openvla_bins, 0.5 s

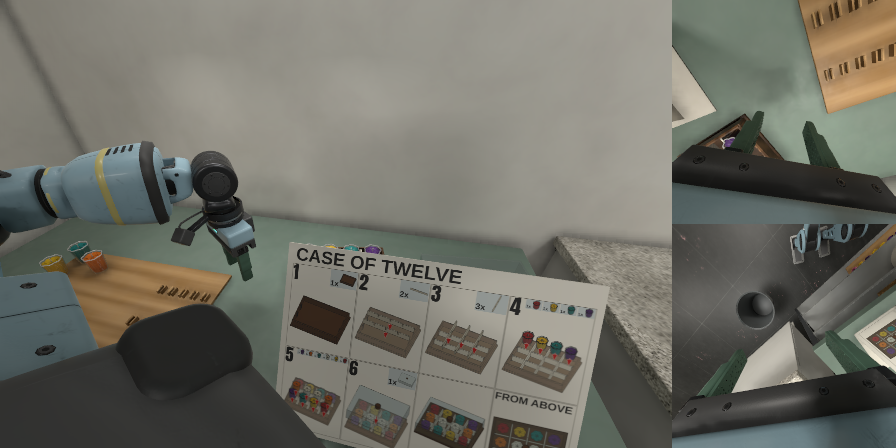R 384 341 99, -1 82 57, -74 -39 54, 110. L -205 90 586, 1 82 57, -69 -41 60, 55. Base. Head 42 35. Camera 526, 0 -82 -57

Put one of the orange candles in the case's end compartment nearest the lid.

128 128 128 128 128 128 255 17 134 120 128 128 128 128 128 128 128 128 128
